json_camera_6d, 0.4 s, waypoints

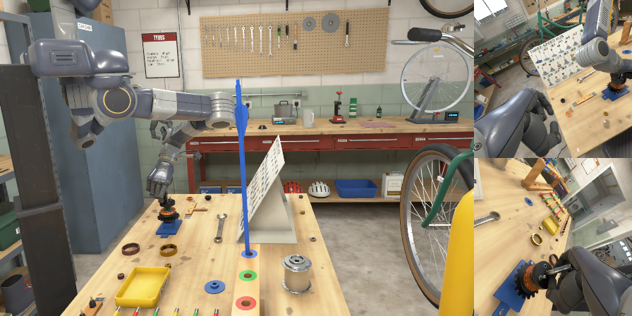R -260 154 1144, -19 97 16, -1 16 -99, 0, tips 17 36 106, 19 54 108, 7 44 68, -10 41 60, -21 40 55. L -315 -72 1405, 1 100 0, -99 1 12, 5, tips 17 -33 106, 18 -61 108, 7 -44 74, -10 -40 66, -21 -39 60. Base. Camera 1393, -3 -97 -26
{"right": {"position": [-0.260, 0.154, 1.144], "rotation": [0.981, 0.191, 0.018, -0.012, 0.158, -0.987], "gripper": 0.000, "thumb": [0.017, 0.036, 0.106], "index": [0.019, 0.054, 0.108], "middle": [0.007, 0.044, 0.068], "ring": [-0.010, 0.041, 0.060], "little": [-0.021, 0.040, 0.055]}, "left": {"position": [-0.315, -0.072, 1.405], "rotation": [-0.116, 0.001, -0.993, -0.993, 0.010, 0.116], "gripper": 0.005, "thumb": [0.017, -0.033, 0.106], "index": [0.018, -0.061, 0.108], "middle": [0.007, -0.044, 0.074], "ring": [-0.010, -0.040, 0.066], "little": [-0.021, -0.039, 0.060]}, "base": [0.000, 0.000, 0.000]}

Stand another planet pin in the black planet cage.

{"right": {"position": [-0.261, 0.153, 1.143], "rotation": [0.981, 0.191, 0.018, -0.013, 0.158, -0.987], "gripper": 0.005, "thumb": [0.017, 0.032, 0.106], "index": [0.018, 0.060, 0.108], "middle": [0.007, 0.044, 0.070], "ring": [-0.010, 0.041, 0.062], "little": [-0.021, 0.040, 0.057]}, "left": {"position": [-0.315, -0.072, 1.405], "rotation": [-0.116, 0.001, -0.993, -0.993, 0.009, 0.116], "gripper": 0.005, "thumb": [0.017, -0.032, 0.106], "index": [0.018, -0.061, 0.108], "middle": [0.007, -0.044, 0.074], "ring": [-0.010, -0.040, 0.066], "little": [-0.021, -0.039, 0.060]}, "base": [0.000, 0.000, 0.000]}
